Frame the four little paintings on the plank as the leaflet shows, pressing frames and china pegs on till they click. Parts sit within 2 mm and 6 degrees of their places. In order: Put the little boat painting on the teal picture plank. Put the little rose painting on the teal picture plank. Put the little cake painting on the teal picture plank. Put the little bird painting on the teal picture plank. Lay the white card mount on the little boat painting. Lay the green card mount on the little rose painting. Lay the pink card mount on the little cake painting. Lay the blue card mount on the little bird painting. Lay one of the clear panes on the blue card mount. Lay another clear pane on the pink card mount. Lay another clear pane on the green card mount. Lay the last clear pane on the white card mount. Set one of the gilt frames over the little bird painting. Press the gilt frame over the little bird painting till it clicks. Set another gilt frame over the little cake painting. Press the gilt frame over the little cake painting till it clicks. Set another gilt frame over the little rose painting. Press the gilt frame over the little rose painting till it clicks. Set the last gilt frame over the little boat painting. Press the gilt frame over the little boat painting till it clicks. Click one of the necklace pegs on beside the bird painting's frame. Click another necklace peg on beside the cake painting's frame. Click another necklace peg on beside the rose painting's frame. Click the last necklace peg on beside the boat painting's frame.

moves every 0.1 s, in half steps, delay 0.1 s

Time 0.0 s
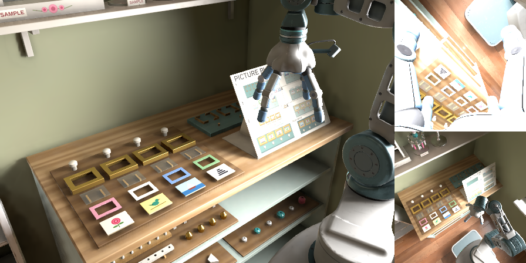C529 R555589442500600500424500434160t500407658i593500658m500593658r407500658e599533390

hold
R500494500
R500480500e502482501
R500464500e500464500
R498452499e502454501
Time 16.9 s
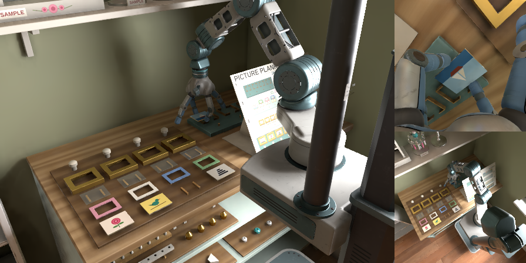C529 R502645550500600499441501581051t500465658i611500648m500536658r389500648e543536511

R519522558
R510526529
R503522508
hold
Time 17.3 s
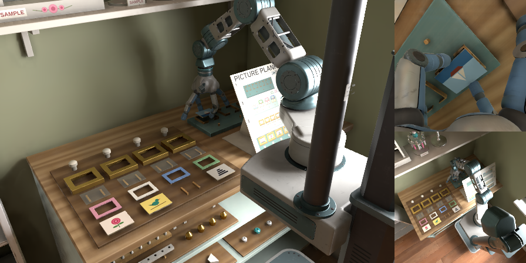C529 R506650563500600499441501581051t500465658i611500648m500536658r389500648e543542519

hold
hold
R500506504
R503514508
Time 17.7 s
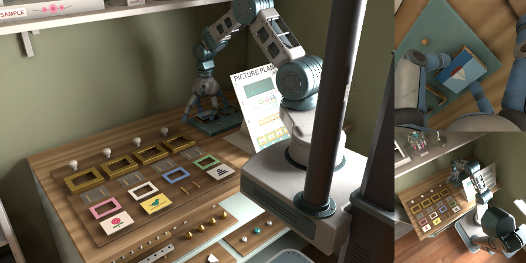C529 R506651563500600500441500581051t500465658i611500648m500536658r389500648e543542519

R501514507
R501508503
R500504500
R500504500
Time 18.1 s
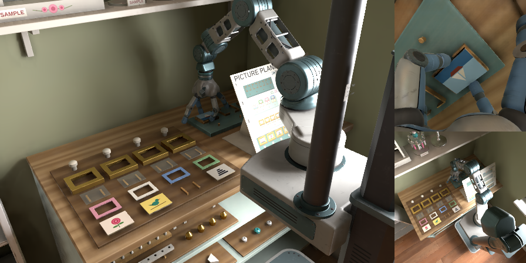C529 R506653564500600500441500581051t500465658i611500648m500536658r389500648e543544520

hold
hold
hold
Rt500502499m500497499
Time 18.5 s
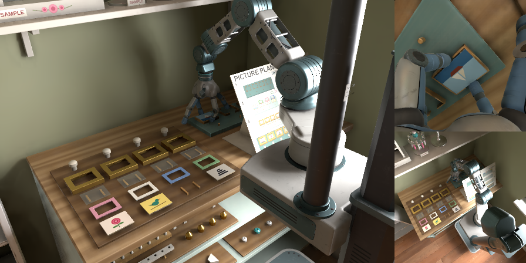C529 R506654564500600500441500581051t500465658i611500648m500536658r389500648e542544520

Rt500499500m500499500
Rt500498500m500502500
Rt500497500m500504500
hold
Rt500498500i503500498m500502500r497500498
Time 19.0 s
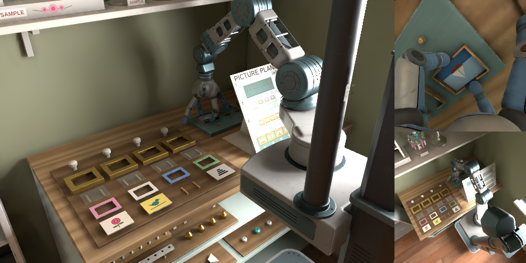C529 R506654564500600500441500581058t500462658i611500648m500539658r389500648e542544520

Ri508500495r492500495
Ri508500494r491500494
R500494500i508500493r492500493
R502482501r495500495
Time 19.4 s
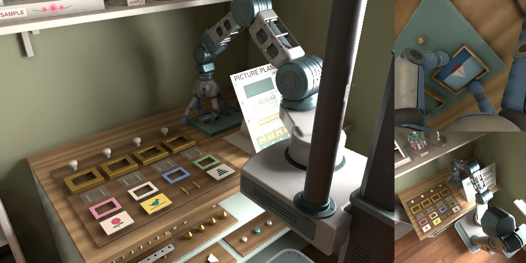C529 R506653564500600500441500581059t500461658i620500642m500539658r380500642e543544520

R513470502i504500496
R534458503r498500498
R562460505
R587476509r499500499
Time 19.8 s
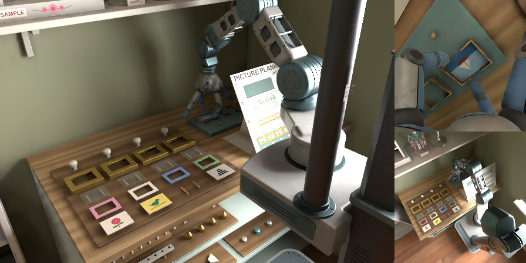C529 R513646565500600500441500581059t500461658i624500639m500539658r377500639e549539518

R595492510
R589502510
R565508507
R540514504
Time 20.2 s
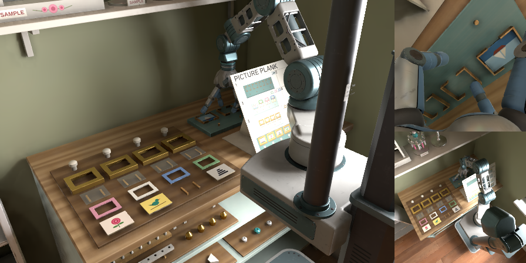C529 R530645566500600500441500581059t500461658i624500638m500539658r376500639e558536518

R519512502
R506506501
hold
hold
hold
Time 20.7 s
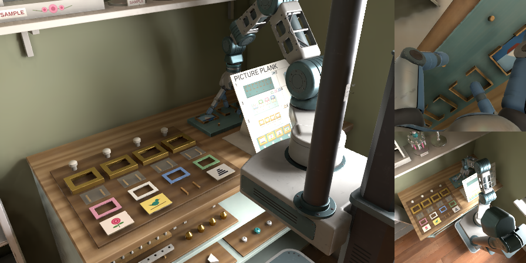C529 R534647567500600500441500581059t500461658i624500638m500539658r376500639e561536518

R498510499
R500520500
R500524500
R500522500
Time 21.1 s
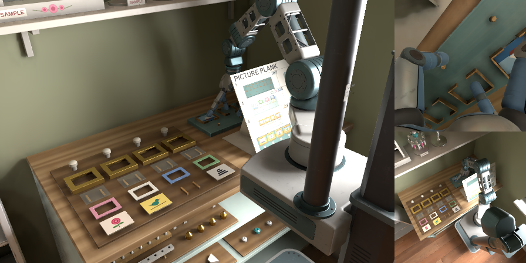C529 R534651567500600500441500581059t500461658i624500638m500539658r376500638e560538520

R500518500
R500514500
R496506498
R492502494
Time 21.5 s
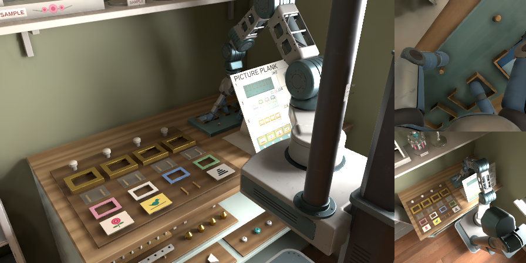C529 R534654567500600500441500581059t500461658i624500638m500539658r376500639e559539521

R488500492
R490500493
R489500490
R486500489
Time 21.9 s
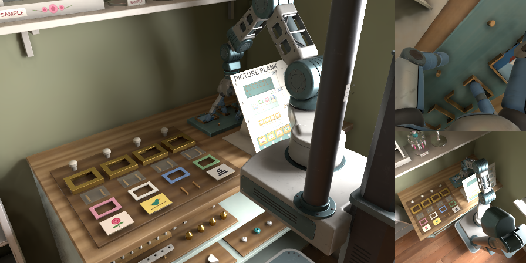C529 R532654565500600500442500581059t500461658i624500638m500539658r376500638e558539521

R482500487m500499500
R478500485
R477500484
R473500483
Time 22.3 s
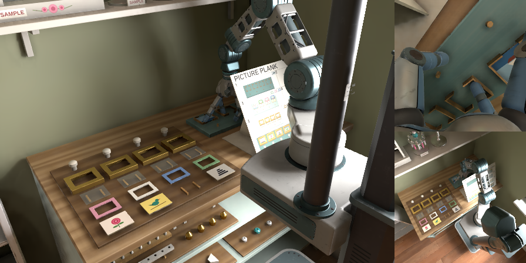C529 R529654563500600500443500582059t500461658i624500638m500539658r376500639e556538519

R475500483
R477500482
R484500488
R488500492
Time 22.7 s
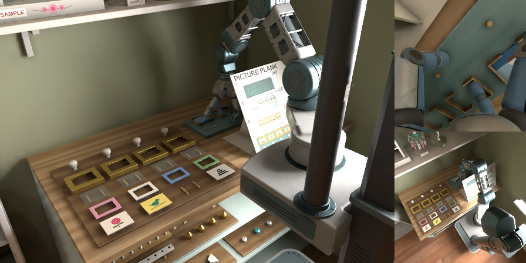C529 R526654561500600500443500582059t500461658i624500638m500539658r376500638e555538518

Rm500499499
hold
hold
hold
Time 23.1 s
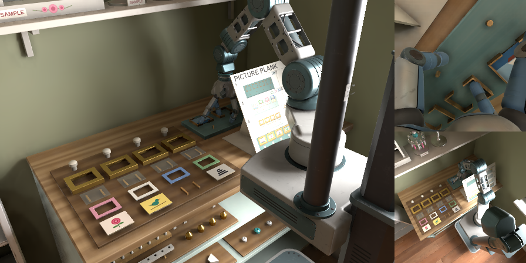C529 R526654561500600500442500582058t500461658i624500638m500538657r376500638e554538518

hold
R498500499m500501500
hold
hold
Rm500501501
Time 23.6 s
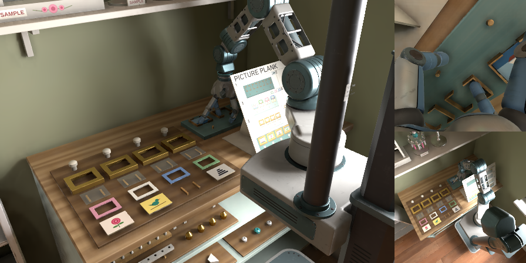C529 R525654561500600500441500581058t500461658i624500638m500538657r376500638e554538518

hold
hold
R502496501
R504492502
R502482501
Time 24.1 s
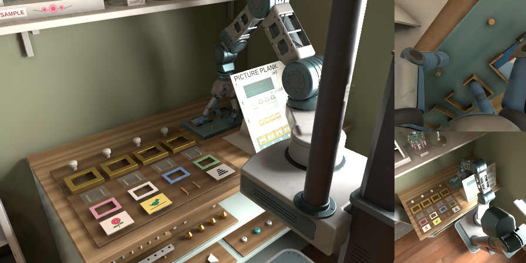C529 R525653561500600500441500581059t500461658i624500638m500539658r376500638e554538518

R495472496
R474464481
R449464462
R427476445e472490466
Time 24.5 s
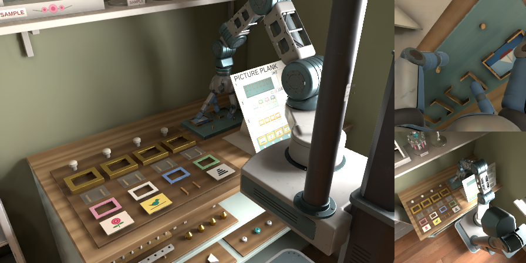C529 R522647558500600500441500581059t500461658i624500638m500539658r376500638e555535515

R418488436
R419496428
R425500421
R433500414
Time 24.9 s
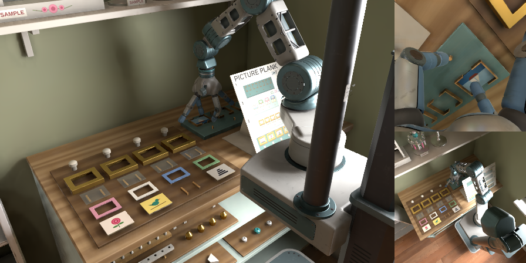C529 R505645544500600500441500581059t500461658i624500638m500539658r376500638e547533508

R441500407
R447500403500498500500
R452500401
R455500400
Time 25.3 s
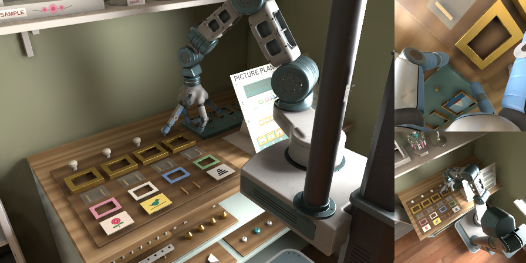C529 R493645524500600500441500581059t500461658i624500638m500539658r376500638e539531499

R455500400
R455500400
R455500400
R456500399
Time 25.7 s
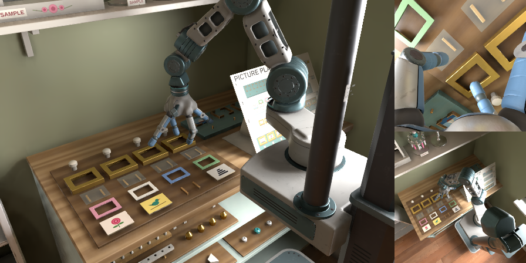C529 R483645503500600500441500581059t500461658i624500638m500539658r376500638e533529489

R453500400
R455500400
R455500400e467508457
R455498400500498500500
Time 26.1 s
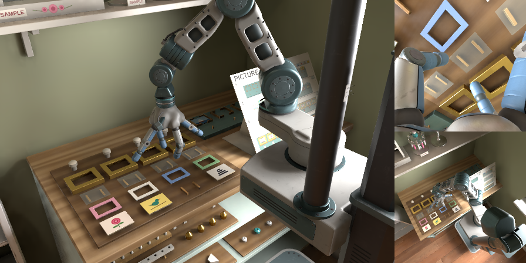C529 R473645481500600500441500581059t500461658i624500638m500539658r376500638e525529479

R455500400
R454500398
R456500399
R455500400
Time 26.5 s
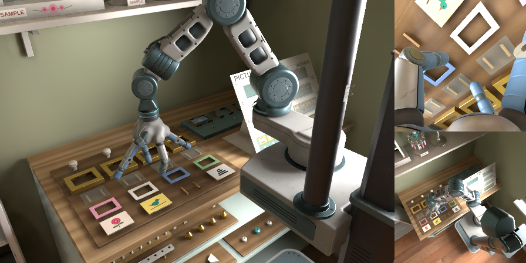C529 R463645459501600500440500580059t500461658i624500638m500539658r376500638e517531469

R455500400499498502500
R455500400
R455500400
R455502400
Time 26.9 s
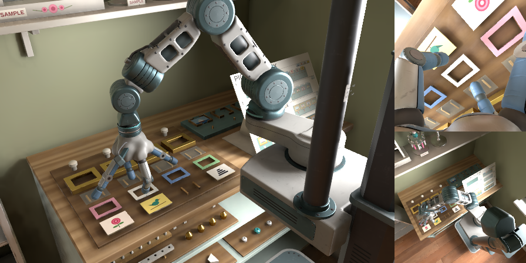C529 R454645438500600500440500580059t500461658i624500638m500539658r376500638e508534457

R456506403
R460514412
R468522429
R482528458
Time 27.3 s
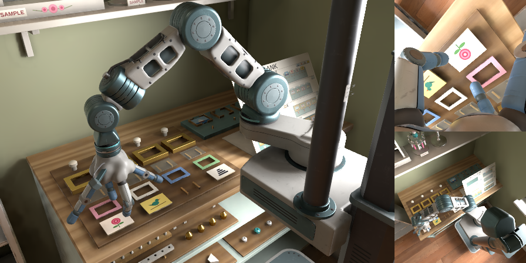C529 R445647418501600500440500580059t500461658i624500638m500539658r376500638e499540444

R492526485
R499516497
hold
hold
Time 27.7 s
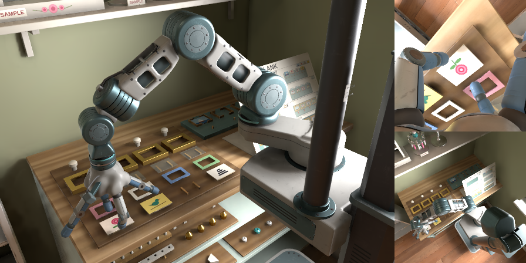C529 R443651414500600500440500580059t500461658i624500638m500539658r376500638e496544439

hold
R502510501
R502518501
R502522501
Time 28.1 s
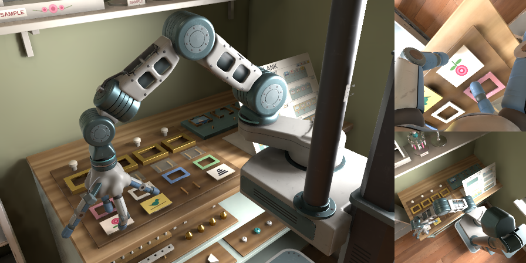C529 R443653414500600500440500580059t500461658i624500638m500539658r376500638e496544439

R500518500
R500514500
R500510500
R500506500
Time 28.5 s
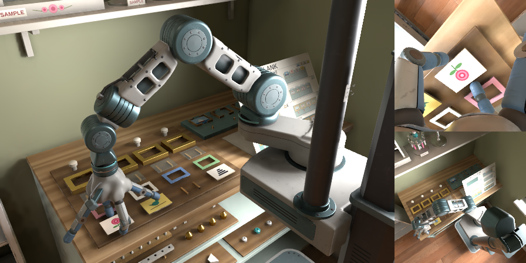C529 R443656414500600500440500580059t500461658i624500638m500539658r376500638e494546438

hold
hold
Rt500506500m500494500
hold
hold
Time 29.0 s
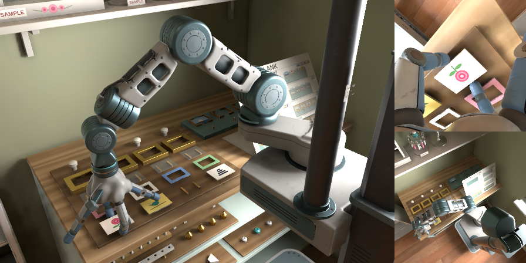C529 R443657414500600500440500580054t500464658i624500638m500537658r376500638e494546438

Rt500503498i499500501m500496498r501500501
Ri497500503r503500503
Ri495500504r504500504
R499492502t500503500i495500504m500495499r504500504
R499480502t500503500i496500503r504500503
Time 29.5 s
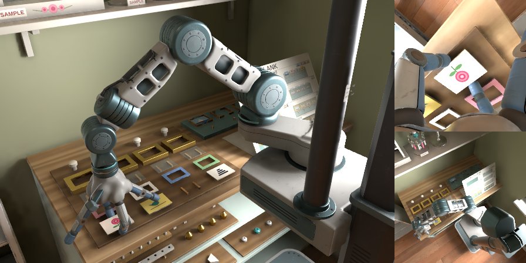C529 R443657414500600500440500580052t500465657i621500641m500536657r379500641e494546438

R506462512i494500505
R515448529i494500505r502500502
R525448554i495500503r505500503e541468549
R537466580i500500499
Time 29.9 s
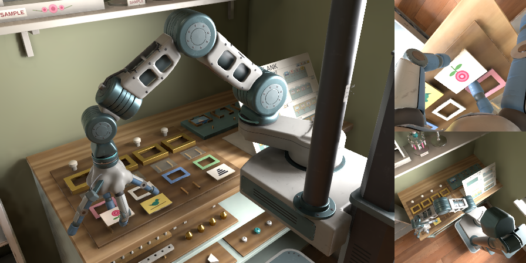C529 R444649417500600500440500580052t500465657i615500646m500535657r383500644e498542441

R544482597i501500499r503500502
R545494600i499500501r502500502
R546498598
R547500600
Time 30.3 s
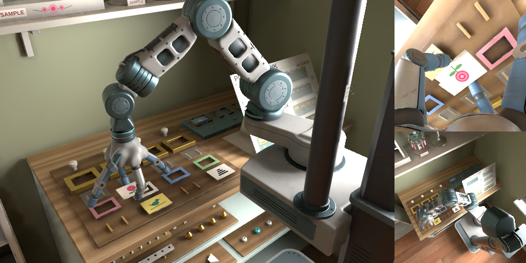C529 R454645438499600500440500580052t500465657i613500647m500535657r387500647e509534458

R547500600r500500499
R547500600501502498500
R545500600
R544500601r501500501
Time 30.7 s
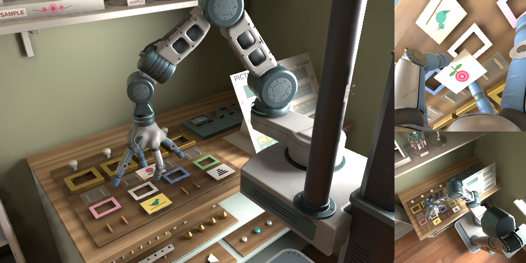C529 R464645460500600500440500580052t500465657i612500648m500535657r388500647e518531469

R544500601500500500500
R547500600
R547498600
R545500600
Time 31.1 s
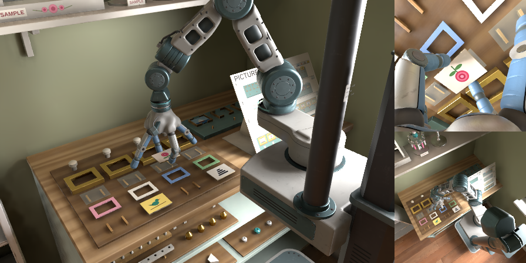C529 R473645479500600500440500580051t500465657i612500648m500535657r389500648e525529478

R545500600
R545500600
R547500600
R548500599
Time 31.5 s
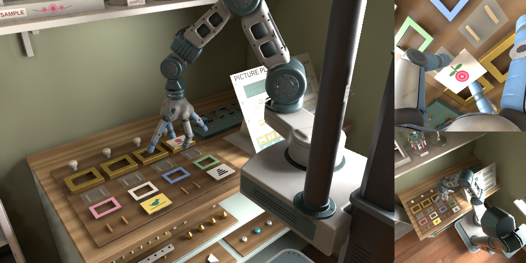C529 R483645500500600500440500580051t500465657i612500648m500535657r389500648e532529487

R548500599
R550500598
R553500597
R553498597
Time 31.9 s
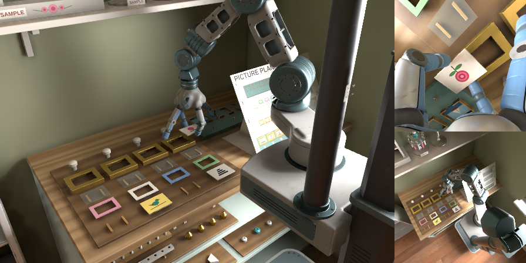C529 R494645524500600500440500580051t500465657i612500648m500535657r389500648e541530499

R553500597
R553500597e533518547
R554500595
R554500595
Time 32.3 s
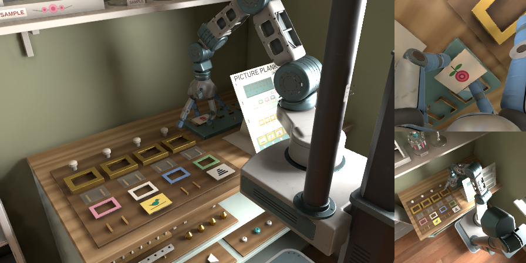C529 R506645545500600500440500580051t500465657i612500648m500535657r389500648e547534509

R551502596
R551502596
R551506591
R546514580
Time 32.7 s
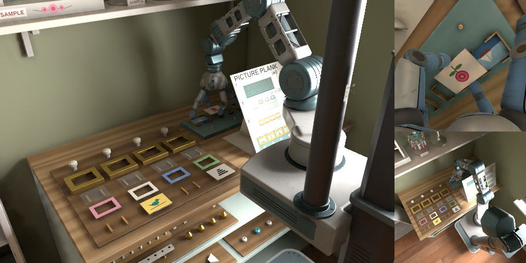C529 R517645565500600500440500580051t500465657i612500648m500535657r389500648e552539519

R532522558
R516528532
R506522512
R499512502
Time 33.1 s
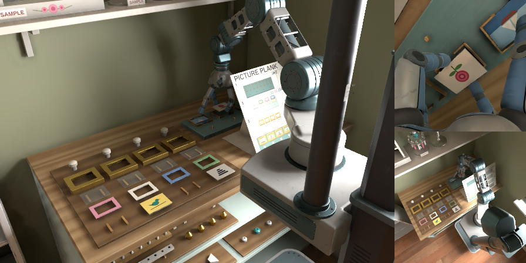C529 R523649576500600500440500580051t500465657i612500648m500535657r389500648e553543525

hold
hold
hold
R501506498
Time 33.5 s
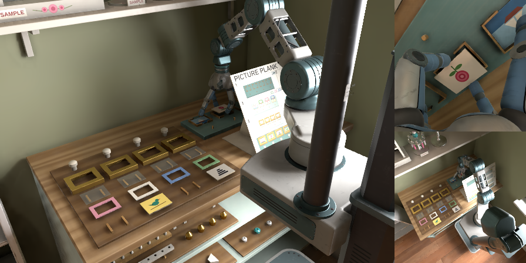C529 R523651576500600500440500580051t500465657i612500648m500535657r389500648e553544525

R501514498
R500514500
R500510500
R500506500
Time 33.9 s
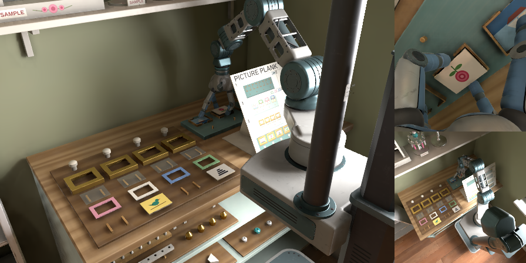C529 R523653576500600500440500580051t500465657i612500648m500535657r389500648e552545526

hold
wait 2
Rt500502499m500498499
Rt500501500m500501500
Rt500498500m500502500
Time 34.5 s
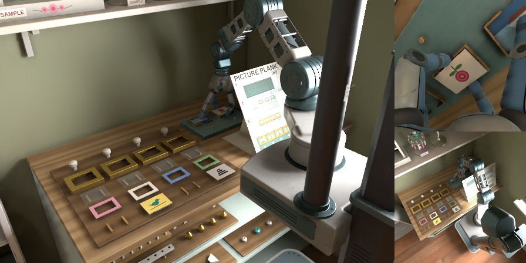C529 R523654576500600500440500580052t500465657i612500648m500536657r389500648e552545526

Rt500496500m500503500
Rm500502500
Ri503500497m500501500r496500497
R500494500i508500494r492500494
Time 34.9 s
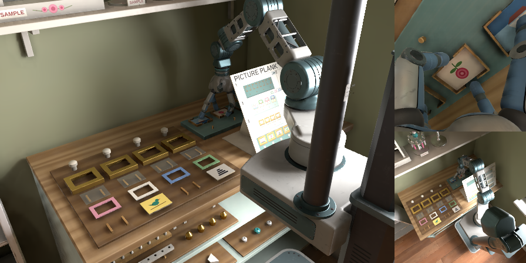C529 R523654576500600500440500580058t500461657i612500648m500539658r389500648e552545526

R498480499i510500493r490500492
R492466485i508500493r492500493
R477458460i505500496r494500495
R462464435i503500497
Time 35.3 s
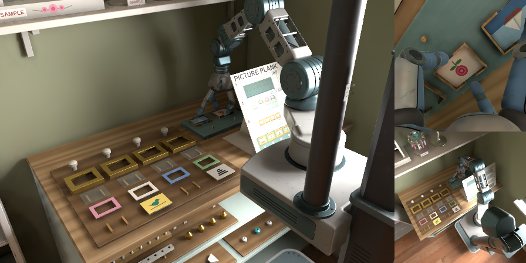C529 R522649574500600500440500580059t500461657i621500640m500539658r379500640e552541522

R452478417
R446492405
R443498401
R443500401e477484456
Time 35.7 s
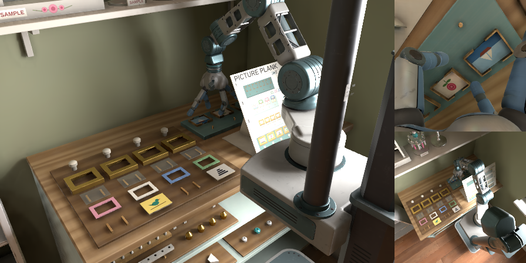C529 R513645558500600501440499580059t500461657i624500639m500539658r376500638e549535514

R443500401
R447500403
R442500403
R443500401
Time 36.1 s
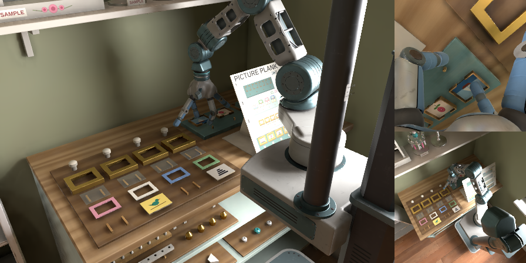C529 R501645537500600501440499580059t500461657i624500639m500539658r376500638e544532504

R446498401
R456498399
R471500395
R496500394
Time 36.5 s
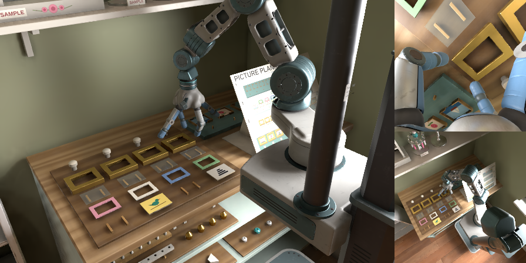C529 R490645516500600501440500580059t500461657i624500638m500539658r376500638e537530494

R524500396
R547500403
R563500411
R572500415e561486476
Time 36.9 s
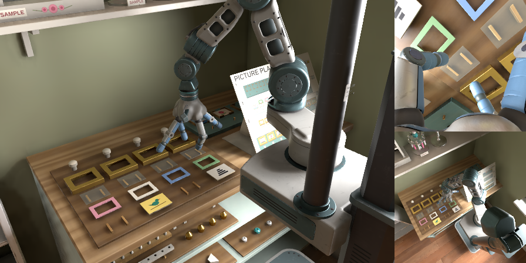C529 R493645494500600501440499580059t500461657i624500638m500539658r376500638e540525484

R576500417e569490482
R573506422e554498484
R563518430e537500483
R545526448e512508484
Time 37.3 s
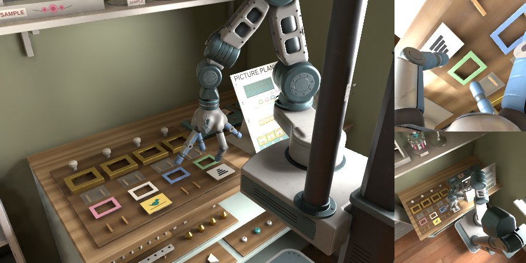C529 R510646474500600501440499580059t500461657i624500638m500539658r376500638e554523478

R525528472e493512488
R507524490e490512493
Re492506498
R500502500
